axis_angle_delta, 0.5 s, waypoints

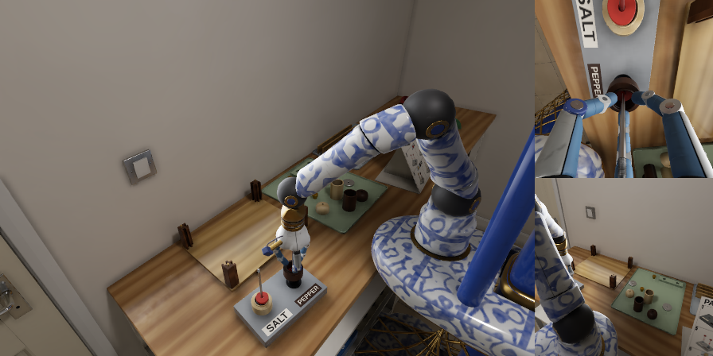R 334 347 116, 0 0 -100, 81 -59 0, 25, tips 0 -20 147, 19 11 147, -18 10 147. Base. Camera -47 794 812, 59 -58 -56, -72 -69 -6

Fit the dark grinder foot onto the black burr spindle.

position: -0.1 -0.1 -1.1; rotation: -0.42 -0.58 0.70 0.2; gripper: 1.2; thumb: 0.0 2.6 -1.5; index: -3.3 -1.9 -2.4; middle: 3.3 -1.9 -2.5
base: 0.1 0.1 0.0
